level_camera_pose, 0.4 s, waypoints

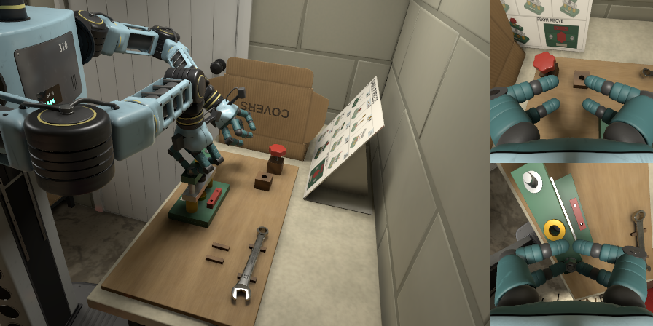R -80 451 689, 10 99 14, 80 0 -60, 3, tips 19 -10 106, 19 9 105, -19 14 108, -19 -15 109. L 50 450 861, 75 64 -14, -19 0 -98, 30, tips 19 23 109, 19 -23 109, -19 -24 109, -19 24 109. Base. Camera 1443, 4 52 85, 100 -7 0
R480613422510599514580500440003t500500500i500500500m500500500r500500500 L512613465575564486481500402030t500500500i500500500m500500500r500500500 B500500500

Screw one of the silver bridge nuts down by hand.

R482613417517599496478500402002t500500501m500496497r500506496 L512613465575564486481500402029t500499500
